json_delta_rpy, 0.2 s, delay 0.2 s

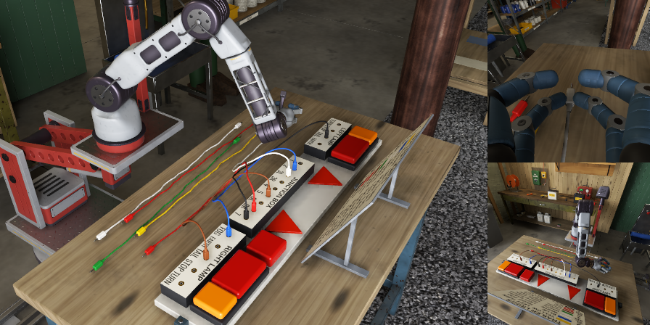R 719 376 911, -33 90 -29, 94 33 -6, 20, tips 18 -18 131, 18 18 131, -18 12 144, -18 -10 144. Base. Camera 1449 -960 1807, -45 67 -60, 83 56 1

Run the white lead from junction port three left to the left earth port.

{"arm": {"position": {"x": 24.1, "y": -8.4, "z": 34.2}, "rotation": {"roll": -12.2, "pitch": 4.8, "yaw": 0.9}, "grip": 0.15}}
